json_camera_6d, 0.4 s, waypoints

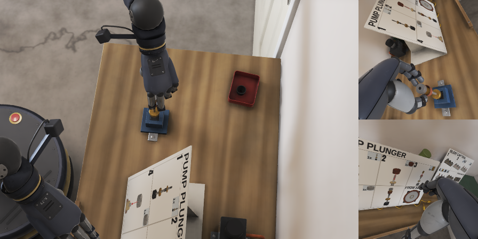R -202 191 1058, -1 40 92, 77 59 -25, 96, tips 15 -12 123, 21 106 124, 4 106 125, -13 107 122, -28 104 102. L -61 -56 1342, -1 38 92, -24 -90 37, 25, tips 14 -27 124, 24 -67 125, 6 -67 125, -10 -41 61, -21 -39 57. Base. Camera 1360, 1 -40 -92
{"right": {"position": [-0.202, 0.191, 1.058], "rotation": [0.643, -0.700, 0.311, 0.765, 0.593, -0.249], "gripper": 0.096, "thumb": [0.015, -0.012, 0.123], "index": [0.021, 0.106, 0.124], "middle": [0.004, 0.106, 0.125], "ring": [-0.013, 0.107, 0.122], "little": [-0.028, 0.104, 0.102]}, "left": {"position": [-0.061, -0.056, 1.342], "rotation": [-0.970, 0.218, -0.104, -0.242, -0.897, 0.370], "gripper": 0.025, "thumb": [0.014, -0.027, 0.124], "index": [0.024, -0.067, 0.125], "middle": [0.006, -0.067, 0.125], "ring": [-0.010, -0.041, 0.061], "little": [-0.021, -0.039, 0.057]}, "base": [0.000, 0.000, 0.000]}

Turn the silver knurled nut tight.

{"right": {"position": [-0.202, 0.192, 1.058], "rotation": [0.644, -0.700, 0.310, 0.765, 0.593, -0.250], "gripper": 0.096, "thumb": [0.015, -0.012, 0.123], "index": [0.021, 0.106, 0.124], "middle": [0.004, 0.106, 0.125], "ring": [-0.013, 0.107, 0.122], "little": [-0.028, 0.104, 0.102]}, "left": {"position": [-0.063, -0.056, 1.341], "rotation": [-0.613, 0.724, -0.317, -0.790, -0.569, 0.229], "gripper": 0.026, "thumb": [0.015, -0.027, 0.124], "index": [0.024, -0.067, 0.125], "middle": [0.006, -0.068, 0.125], "ring": [-0.010, -0.040, 0.066], "little": [-0.021, -0.039, 0.059]}, "base": [0.000, 0.000, 0.000]}
